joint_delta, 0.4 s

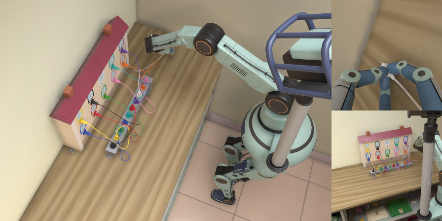R joints 11 60 69 -52 57 -56, 564 -288 839, -12 -67 -73, 13 72 -68, 3, tips 0 -6 143, 12 3 145, -10 2 145. Torso joints 288. Base. Camera 185 946 2420, 14 -47 -87, -93 -36 4

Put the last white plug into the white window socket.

R466409633419451521520t500517488i467488474m532487473 B500500500
